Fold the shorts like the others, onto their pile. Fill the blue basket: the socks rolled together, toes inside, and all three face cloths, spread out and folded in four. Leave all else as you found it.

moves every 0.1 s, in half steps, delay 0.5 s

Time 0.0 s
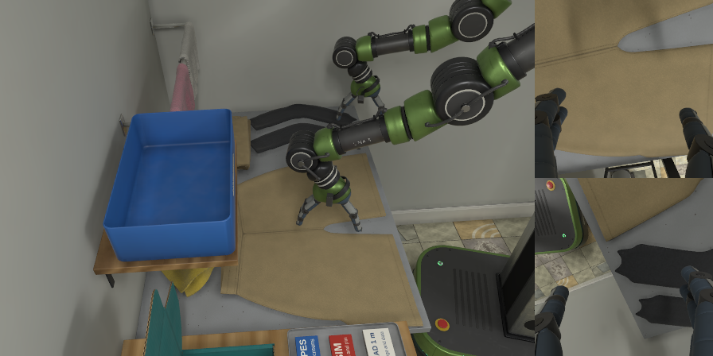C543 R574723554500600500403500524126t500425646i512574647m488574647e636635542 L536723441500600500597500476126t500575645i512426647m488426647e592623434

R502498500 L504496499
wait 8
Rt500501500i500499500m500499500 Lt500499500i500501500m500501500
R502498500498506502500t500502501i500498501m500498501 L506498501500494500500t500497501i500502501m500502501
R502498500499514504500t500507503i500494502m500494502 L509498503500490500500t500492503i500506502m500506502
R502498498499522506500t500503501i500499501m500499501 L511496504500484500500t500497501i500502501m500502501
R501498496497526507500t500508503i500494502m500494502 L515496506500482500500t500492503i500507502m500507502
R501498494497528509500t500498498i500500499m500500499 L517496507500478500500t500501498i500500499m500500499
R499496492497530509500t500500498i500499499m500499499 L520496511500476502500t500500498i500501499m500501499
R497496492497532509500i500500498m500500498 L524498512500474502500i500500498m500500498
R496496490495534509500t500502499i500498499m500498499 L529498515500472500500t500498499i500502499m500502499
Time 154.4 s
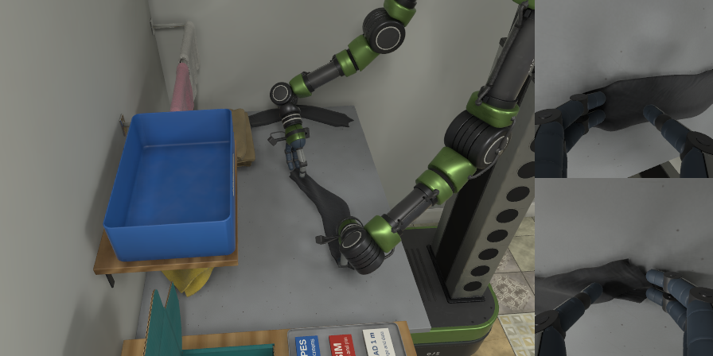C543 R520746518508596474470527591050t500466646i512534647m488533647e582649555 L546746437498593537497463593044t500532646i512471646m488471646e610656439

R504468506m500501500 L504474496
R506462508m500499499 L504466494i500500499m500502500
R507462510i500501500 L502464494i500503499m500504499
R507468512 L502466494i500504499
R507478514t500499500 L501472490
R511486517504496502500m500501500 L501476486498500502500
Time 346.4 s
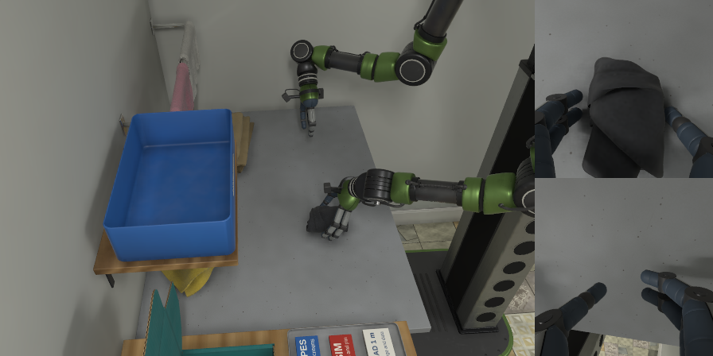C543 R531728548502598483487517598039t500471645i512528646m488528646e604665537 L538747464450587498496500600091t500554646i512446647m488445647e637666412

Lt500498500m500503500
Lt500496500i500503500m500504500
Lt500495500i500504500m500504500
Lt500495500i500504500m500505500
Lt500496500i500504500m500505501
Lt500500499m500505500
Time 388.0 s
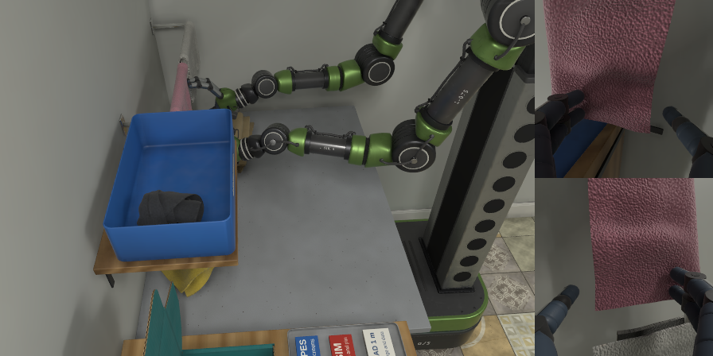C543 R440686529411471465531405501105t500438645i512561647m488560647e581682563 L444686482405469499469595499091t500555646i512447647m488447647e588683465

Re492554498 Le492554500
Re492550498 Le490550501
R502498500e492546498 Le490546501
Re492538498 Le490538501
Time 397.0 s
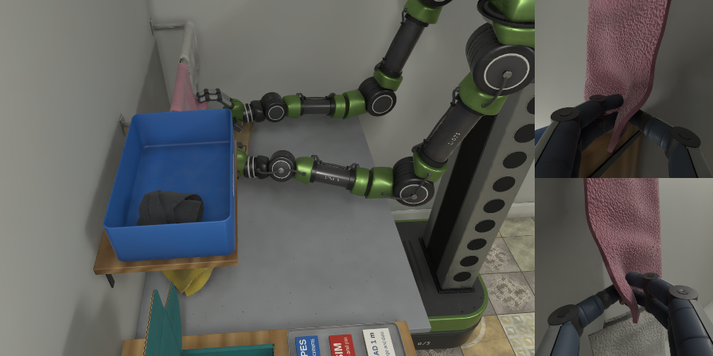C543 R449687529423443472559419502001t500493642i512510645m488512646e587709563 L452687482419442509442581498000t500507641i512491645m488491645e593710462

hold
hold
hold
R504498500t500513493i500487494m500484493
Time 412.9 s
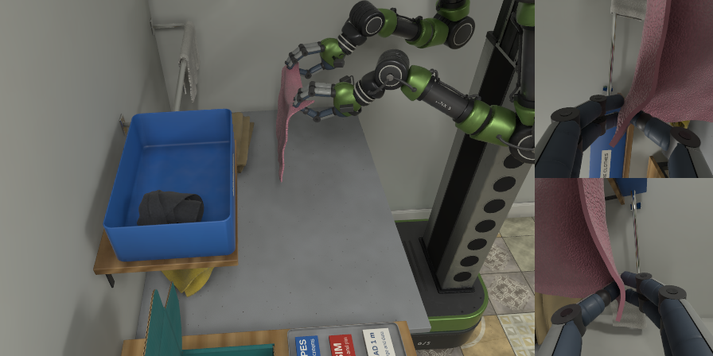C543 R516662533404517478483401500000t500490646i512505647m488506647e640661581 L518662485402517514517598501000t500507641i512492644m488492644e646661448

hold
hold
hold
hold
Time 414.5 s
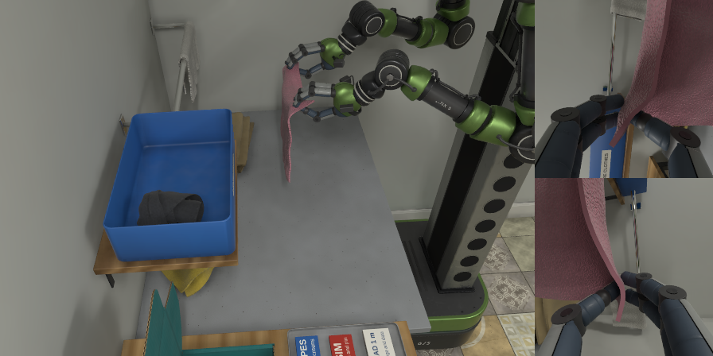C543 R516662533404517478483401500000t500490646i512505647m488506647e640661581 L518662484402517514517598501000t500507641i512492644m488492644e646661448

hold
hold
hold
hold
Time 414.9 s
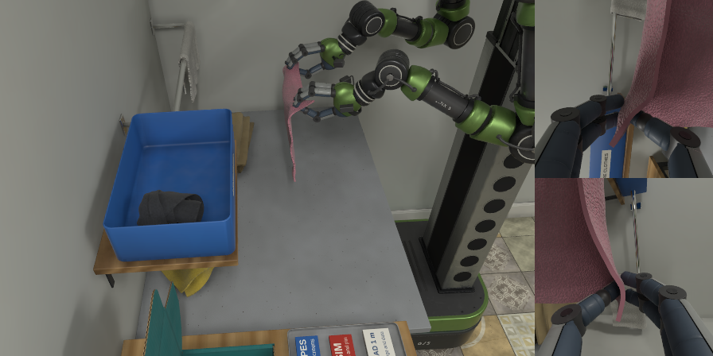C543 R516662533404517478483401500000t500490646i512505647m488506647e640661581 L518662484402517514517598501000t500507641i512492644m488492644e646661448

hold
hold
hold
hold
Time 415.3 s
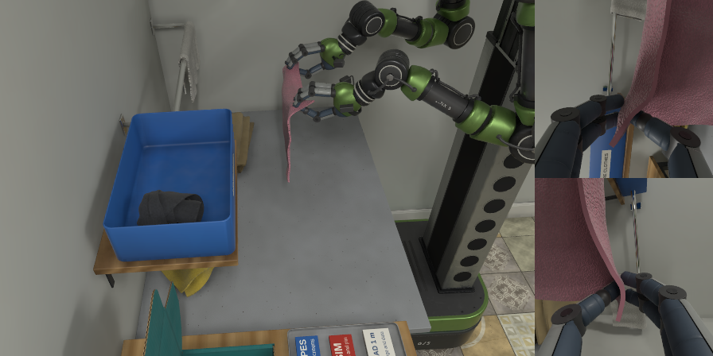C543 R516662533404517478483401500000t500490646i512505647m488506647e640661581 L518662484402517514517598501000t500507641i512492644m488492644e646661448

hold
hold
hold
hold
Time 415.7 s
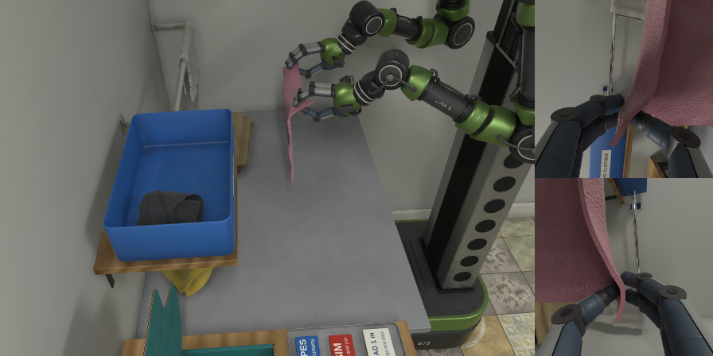C543 R516662533404517478483401500000t500490646i512505647m488506647e640661581 L518662484402517514517598501000t500507641i512492644m488492644e646661448

R508502500500500494500 L506502500500500494500
R516506499501500490500 L514508499501500490500
R528514498501500484500 L528514498501500484500
R542522497501500480500 L542522497501500480500
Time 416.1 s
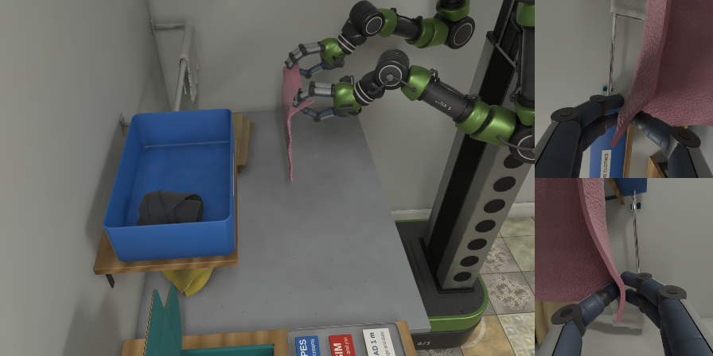C543 R516662533404517478483401500000t500490646i512505647m488506647e640661581 L518662485402517514517598501000t500507641i512492644m488492644e646661448

R554528497501500478500 L556528497501500478500
R564534496501500476500 L564534494501500476500
R570538496500500474500 L570538494500500474500
R572540494502500474500 L572538494500500474500
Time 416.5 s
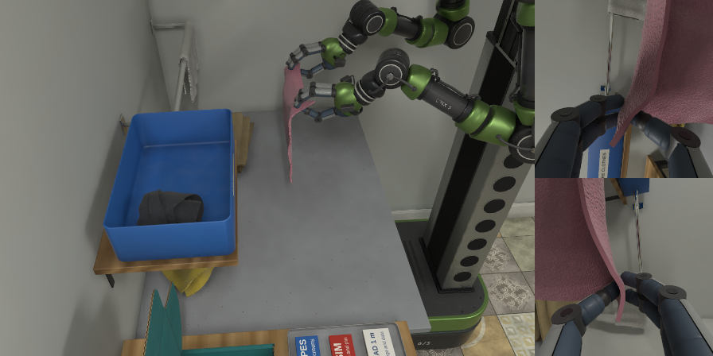C543 R517663533405521478479402499000t500490646i512505647m488506647e640661581 L519663484403521514522598501000t500507641i512492644m488492644e646661448

R570538494503500476500 L570540494501500476500
R566538494501500476500 L566538494501500476500
R564538492501500478500 L564536492501500478500
R562536492501500480500 L562534492501500480500
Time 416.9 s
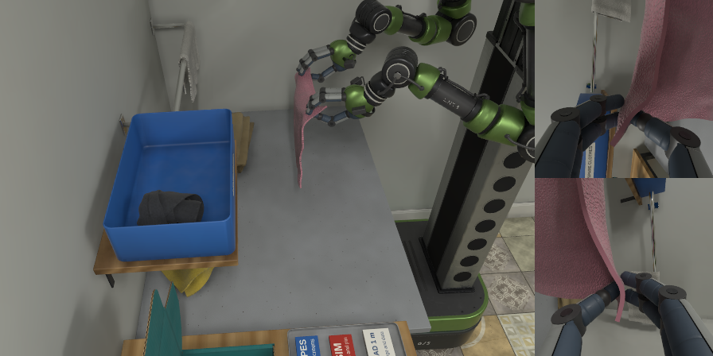C543 R527669532408533478466406499000t500490646i512505647m488506647e643660585 L529668484407534514534594501000t500508641i512492644m488492644e651659445

R562534490501500484500 L562536490501500484500
R560534490501500484500 L560534490501500484500
R550534491501500486500 L552534491501500486500
R538536494501498486500 L538534494501500486500
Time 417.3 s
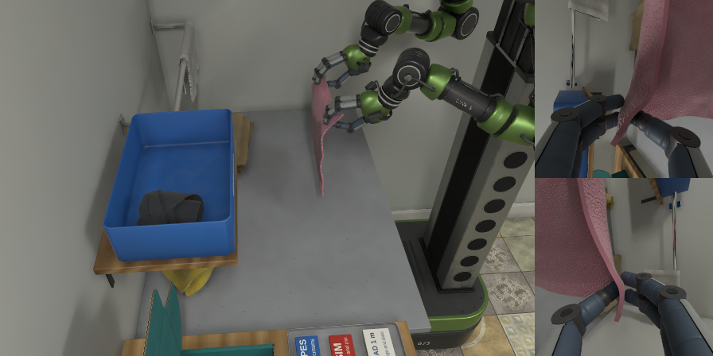C543 R538675531413545479454411499000t500490646i512504647m488506647e646658591 L540675483412546514546589502000t500508642i512492644m488493644e657656441

R520536497499498488500 L520536495501500488500
R506536498499500490500 L504536498
R494536498500500492500 L494538498500500492500
R486538499500500494500 L486538501500500494500
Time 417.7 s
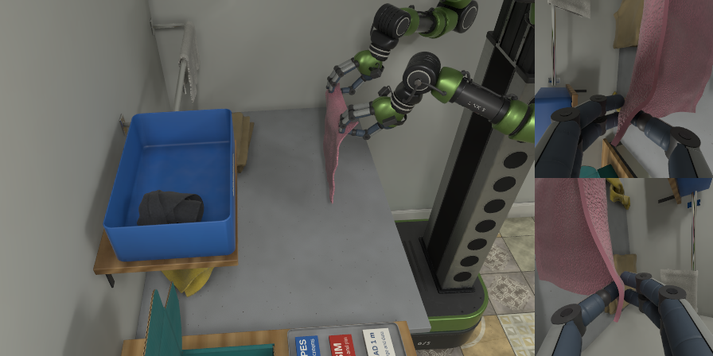C543 R547681530418553479446416498000t500490646i512504647m488506647e646655597 L550681481417553514554584502000t500508642i512492644m488493644e663652437

R478542499500500492500 L478544499500500492500
R470548498499500490500 L470546500501500490500
R458552499501500488500 L458552499501500488500
R448556497501500488500 L448556497501500488500
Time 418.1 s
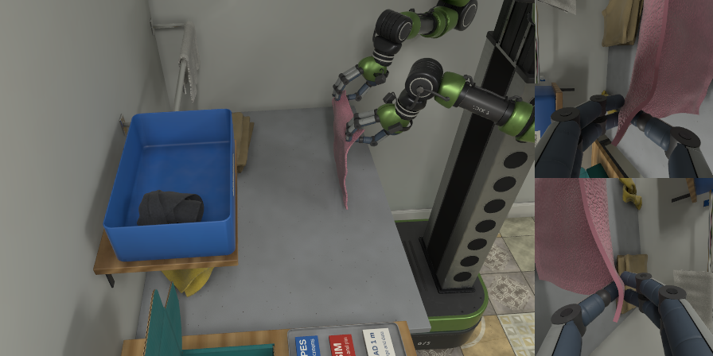C543 R550687529421558479441419498000t500490646i512504647m488506647e646655597 L552687481420558514559581503000t500508642i512492644m488493644e664651438

R436560498501500488500 L438560496499500488500
R430562496501500488500 L430562496499500488500
R424564497501500486500 L424564497499500486500
R422564497501500486500 L422564497501500486500
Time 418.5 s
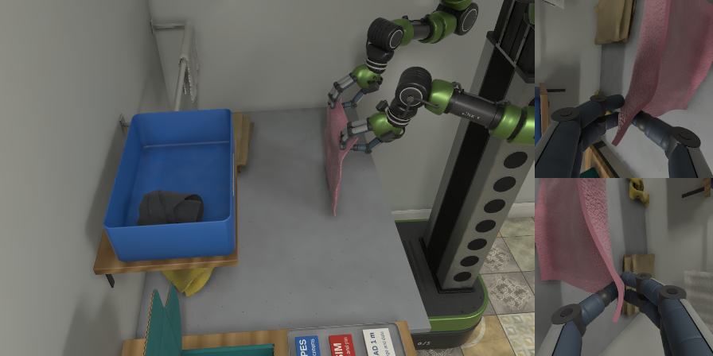C543 R545695529424562479437422498000t500490646i512504647m488506647e645658591 L548694481423562514563578503000t500508642i512492644m488493644e660655443

R424564497499500486500 L422564497501500486500
R426562499499500488500 L426562499501500488500
R428562498501500488500m500481490 L428564496499500488500
R428564498501500488500 L428564496499500488500
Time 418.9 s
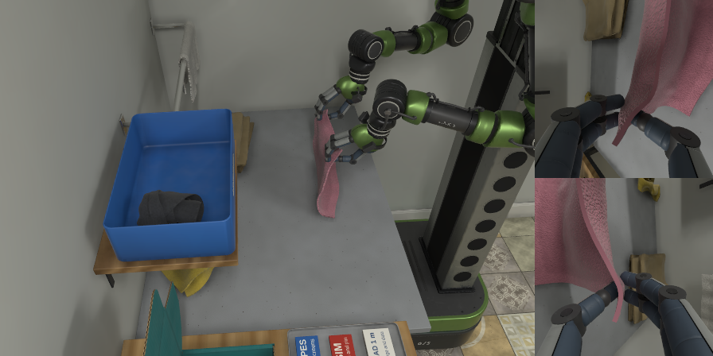C543 R535705528428567480432426497000t500490646i512504647m488505646e637662581 L537704480427567514568573503000t500508642i512492644m488493644e649660450

R424566497501500488500 L426566497501500486500
R420570497501500486500 L422570497501500486500t500484492
R418572495501500486500 L418572497501500486500
R418572497501500486500 L418572497499500488500
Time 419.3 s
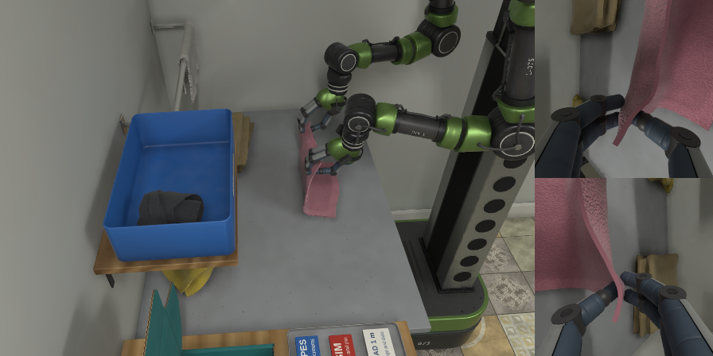C543 R522715528434572479427432497000t500490646i512504647m488505646e626665573 L524715480432572515573568503000t500508642i512492644m488493644e634664455

R422568497499500488500 L422568497499500488500i500513495
R426564499499500488500 L428564496499500488500
R436556498499500488500 L434558498501500488500
R444550497501500490500 L444550499501500488500
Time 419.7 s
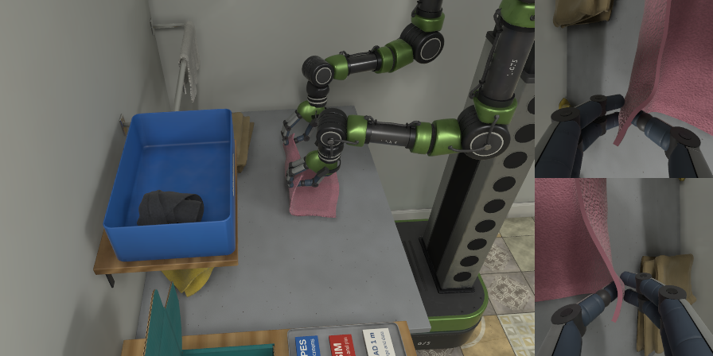C543 R509727527439577480422437497000t500490646i512504647m488505646e611666567 L512727479438577515578562503000t500508642i512492644m488493644e618666458

R458536499501500490500 L456536499501500490500
R470526500502500492500 L472524498500500492500
L484512499
hold
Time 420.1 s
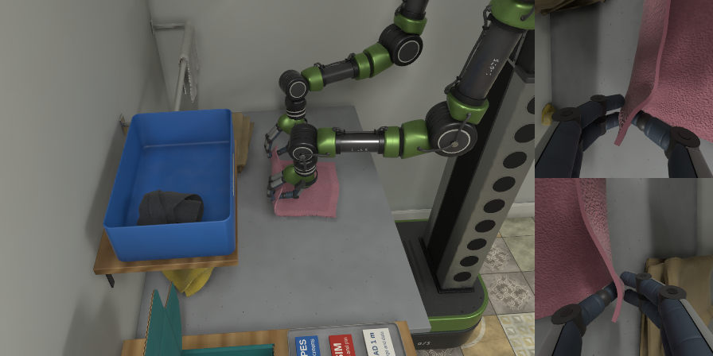C543 R497738527445581480418443497000t500490646i512504647m488505646e594663562 L499738479443581515582557503000t500508642i512492644m488493644e601664460

hold
R502498500
hold
hold
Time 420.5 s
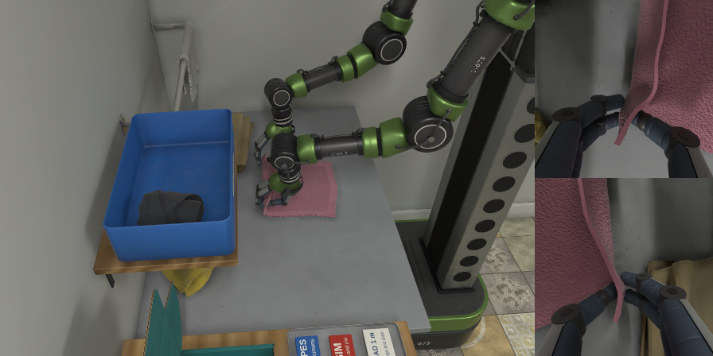C543 R491744527449583480415447496000t500490646i512504647m488505646e584660560 L493743478447584516585553503000t500508642i512492644m488493644e590661461

hold
R506488500500500502500 L506488500500500502500
R512474499500500504500 L512474499500500504500
R524454501498500506500 L520454501500500506500
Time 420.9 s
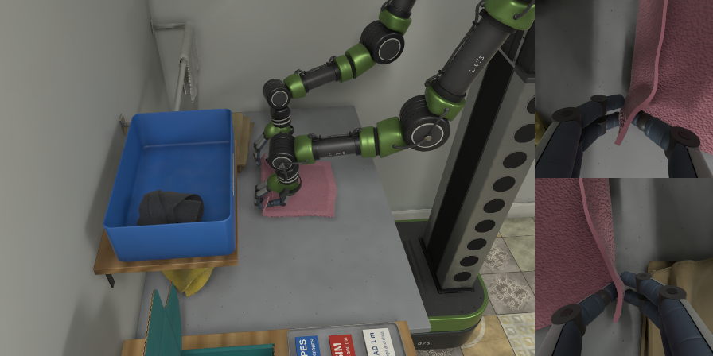C543 R491744527449584480415447496000t500490646i512504647m488505646e583660560 L493744478447584515585553503000t500508642i512492644m488493644e589661461

R530438500498500508500 L526438500500500508500
R540434502499500510500 L532434500499500510500
R542436501501500510500 L536436500499500510500
R546446501501500510500 L540446500499500510500
R548456501499500510500 L542456499501500510500
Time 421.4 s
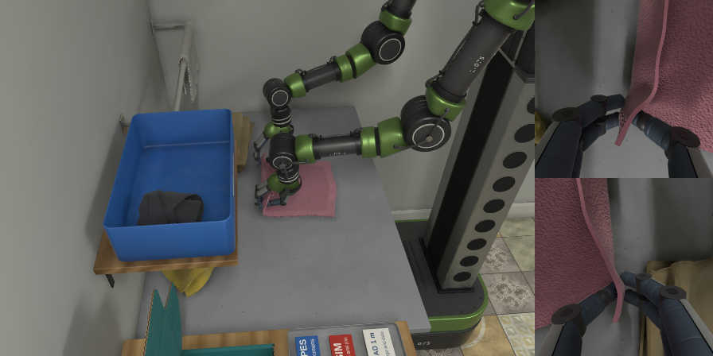C543 R491742527448583480416446496000t500490646i512504647m488505646e586661560 L493742478447583516584554503000t500508642i512492644m488493644e592662461

R554464501499500510500 L548464501501500510500m500512494
R560468500499500510500 L554470501501500510500
R566470500501500510500 L560474500499500510500
R570474502500500508500 L562478498499500510500
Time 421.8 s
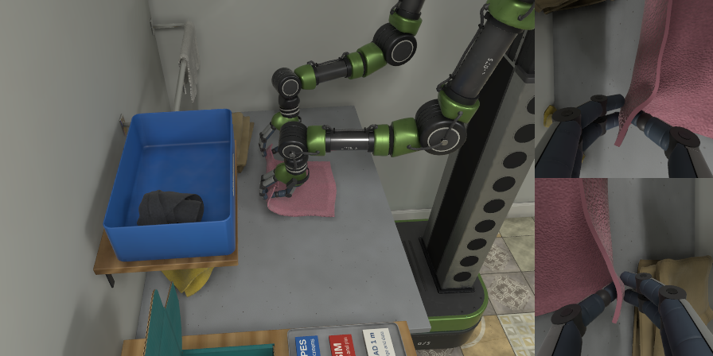C543 R497732527444580480419442496000t500490646i512504647m488505646e597664563 L498731478442580515582558503000t500508642i512492644m488493644e602664460

R570480502498500508500 L560482498498500508500
R568488502498500508500 L558488498500500508500
R564496500499502510500 L556496499500500508500
R564504500499502510500 L554504499499502510500
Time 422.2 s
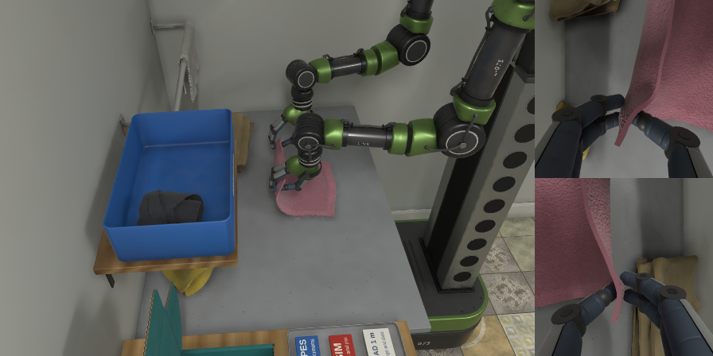C543 R506726527439577480422438497000t500490646i512504647m488505646e609666566 L506726478438577515578562503000t500508642i512492644m488493644e614666459

R562514500496502508500 L554514499
R562522500496502508500 L552522501496502508500
R560530500496502508500 L552530499496502508500
R560534498496502508500 L550534499496502508500
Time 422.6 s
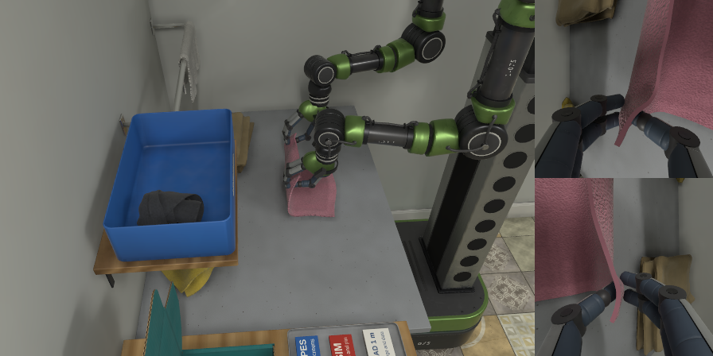C543 R516723527436574480425434497000t500490646i512504647m488505646e620666571 L515723478435574515575566503000t500508642i512492644m488493644e625665457

R556536499496502508500 L548536499498502508500
R554538499 L544538499498502508500
R550542499498502506500 L542542499498504506500
R548546501496502504500 L540544498496504504500
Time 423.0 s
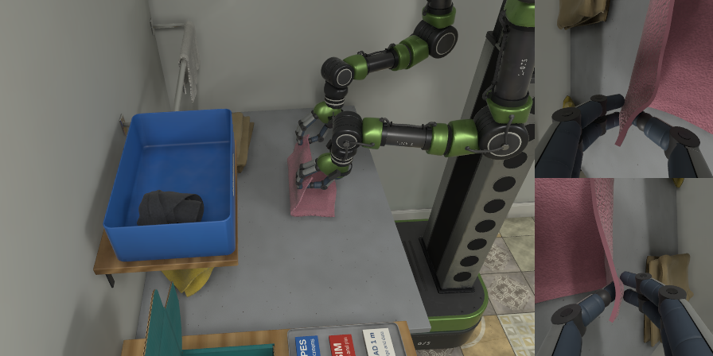C543 R526725527432571480428431499000t500490646i512504647m488505646e630664576 L523725478431571515572569501000t500508642i512492644m488493644e635664455

R544550499496502504500 L538546498
R542550501496502502500 L536548498496502502500
R534544498496502502500 L530542500496502502500
R526534500 L524532501
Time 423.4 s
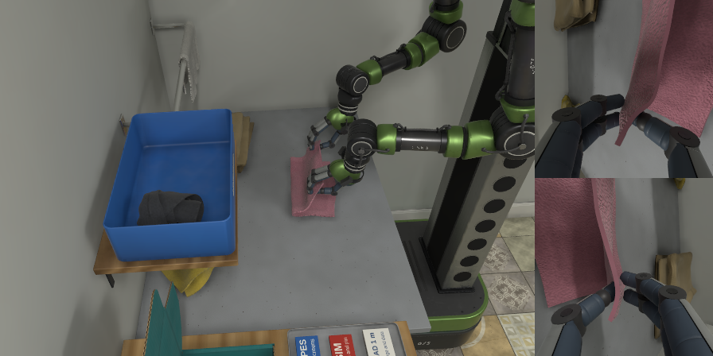C543 R535731526429567479431428501000t500490646i512504647m488505646e636662581 L531731478428568515569572500000t500508642i512492645m488493644e642663453

R516522499 L514520499498502502500
L508510500
hold
hold
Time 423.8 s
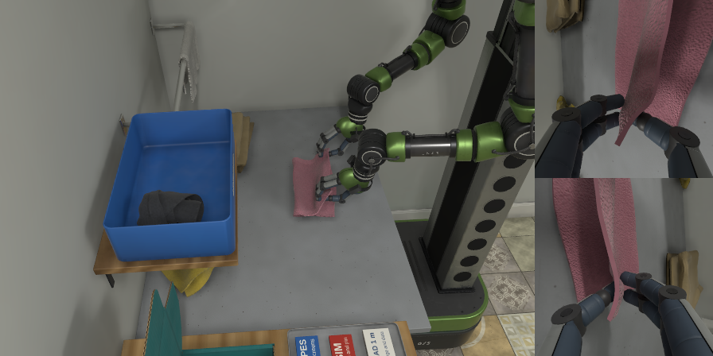C543 R542739526427566479433426503000t500490646i512504647m488505646e638661585 L537739477428567515568573497000t500507642i512492645m488493644e645662452

hold
hold
R500498500500502500500
hold
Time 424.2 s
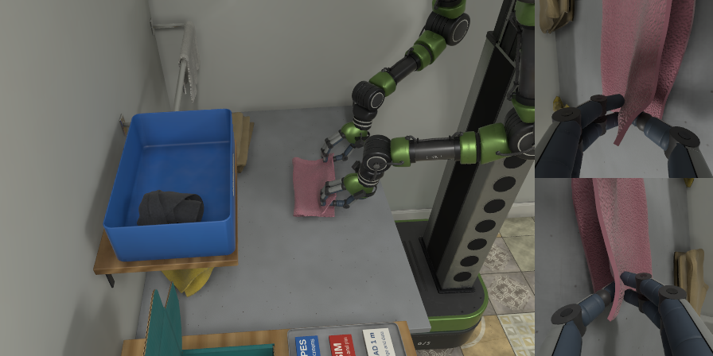C543 R544742526427565479433426504000t500490646i512504647m488505646e638661586 L539742477427567515567574496000t500507642i512492645m488493644e646661452

L498500500
R502500500
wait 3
R502502500 L502502500
R502506500 L502506502
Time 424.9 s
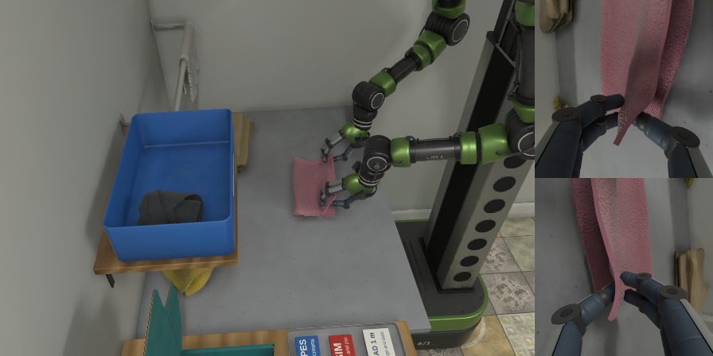C543 R544742526427565480433426505000t500490646i512504647m488505646e638661586 L539742477427567515567574496000t500507642i512492645m488493644e646661452

R502512500 L504512502
R504514500 L504514502
R504514500 L504514502
R504512500i500479489 L502512502t500485493m500512495
R504508500t500520489i500485492m500486493 Lt500487494i500511495m500510496
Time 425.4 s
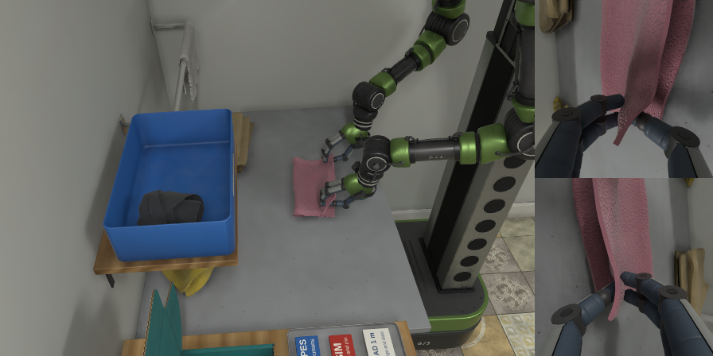C543 R544743526427565480433426505000t500490646i512504647m488505646e638661586 L539743478427567515567574496000t500507642i512492645m488493644e646661452

R504502500t500508496i500497497m500497498 L502502500t500488494i500510495m500509496
R504498500t500497499i500507499m500506500 L502498500t500492497i500507498m500506498
R504496502t500498499m500505500 L504496500t500501501i500499500m500498500
R504494502t500493500i500510499m500510500 L504494500t500508503i500494502m500493502
